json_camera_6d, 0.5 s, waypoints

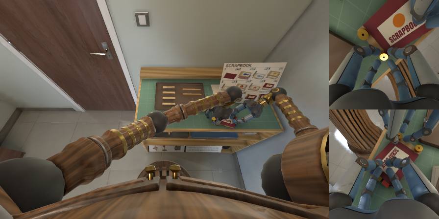R 482 65 889, -71 56 42, 17 -45 88, 19, tips 0 -18 179, 18 -1 179, 1 20 179, -20 -2 180. L 348 62 892, 0 50 87, 98 16 -9, 34, tips 0 26 179, 27 0 179, 0 -27 179, -27 0 179. Base. Camera 848, 0 -50 -87
{"right": {"position": [0.482, 0.065, 0.889], "rotation": [-0.684, -0.694, -0.224, 0.168, -0.449, 0.878], "gripper": 0.019, "thumb": [0.000, -0.018, 0.179], "index": [0.018, -0.001, 0.179], "middle": [0.001, 0.020, 0.179], "ring": [-0.020, -0.002, 0.180]}, "left": {"position": [0.348, 0.062, 0.892], "rotation": [0.186, -0.852, 0.490, 0.983, 0.160, -0.094], "gripper": 0.034, "thumb": [0.000, 0.026, 0.179], "index": [0.027, 0.000, 0.179], "middle": [0.000, -0.027, 0.179], "ring": [-0.027, 0.000, 0.179]}, "base": [0.000, 0.000, 0.000]}

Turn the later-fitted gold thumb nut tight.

{"right": {"position": [0.481, 0.069, 0.895], "rotation": [-0.682, -0.697, -0.221, 0.173, -0.448, 0.877], "gripper": 0.026, "thumb": [0.000, -0.018, 0.179], "index": [0.018, 0.000, 0.179], "middle": [-0.006, 0.027, 0.183], "ring": [-0.031, 0.011, 0.183]}, "left": {"position": [0.348, 0.062, 0.893], "rotation": [0.206, -0.848, 0.488, 0.979, 0.178, -0.103], "gripper": 0.022, "thumb": [0.000, 0.020, 0.179], "index": [0.021, 0.000, 0.179], "middle": [0.000, -0.021, 0.179], "ring": [-0.022, 0.000, 0.179]}, "base": [0.000, 0.000, 0.000]}
